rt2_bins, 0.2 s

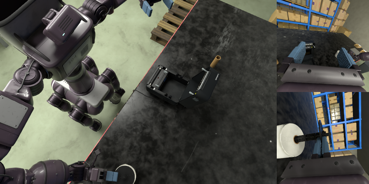R 654 -364 195, 90 44 0, 0 0 100, 2. L 464 292 542, 89 -46 -7, -45 -89 12, 94. Camera 721 -281 1140, -20 32 -93, 84 54 0

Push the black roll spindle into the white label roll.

0 128 128 106 128 128 128 255 128 128 128 128 128 128 0
